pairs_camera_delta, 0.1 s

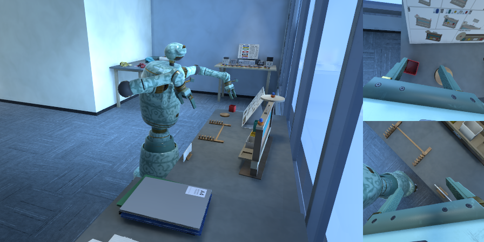R 41 -104 1526, 36 73 58, 61 29 -73, 110. L 492 -226 2321, 39 92 8, -50 29 -81, 80. Base. Camera 744, 2 -94 -35

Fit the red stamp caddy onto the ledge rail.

R: position x=+0 y=+0 z=+0 | L: position x=-9 y=+11 z=+39 rotation rx=-0.6 ry=+3.4 rz=+0.1 | base forward=+0 left=+0 turn_left=+0.0
